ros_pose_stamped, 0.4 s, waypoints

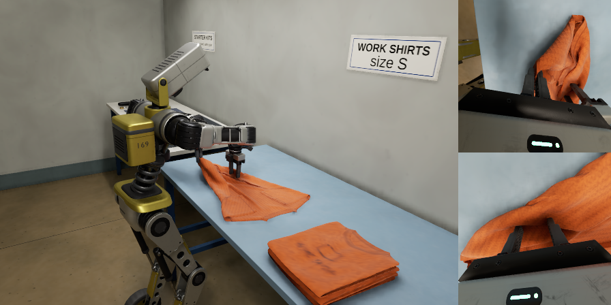R 480 42 20, -1 0 -100, -3 -100 0, 50. L 330 152 93, 6 -1 -100, 99 -12 6, 4. Base. Camera -541 -1208 724, 58 74 -34, 79 -61 2
right_pose: {position: {x: 0.4797, y: 0.0418, z: 0.0195}, orientation: {x: 1.000, y: -0.017, z: -0.003, w: 0.002}}
right_gripper: {position: 0.0501}
left_pose: {position: {x: 0.3303, y: 0.1516, z: 0.0928}, orientation: {x: 0.749, y: 0.662, z: 0.022, w: 0.024}}
left_gripper: {position: 0.0044}
base: {forward: 0.0000, left: 0.0000, turn_left: 0.000}

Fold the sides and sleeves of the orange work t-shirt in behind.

right_pose: {position: {x: 0.4796, y: 0.0417, z: 0.0156}, orientation: {x: 1.000, y: -0.017, z: -0.003, w: 0.003}}
left_pose: {position: {x: 0.3164, y: 0.1563, z: 0.0708}, orientation: {x: 0.748, y: 0.661, z: 0.044, w: 0.048}}
left_gripper: {position: 0.0000}
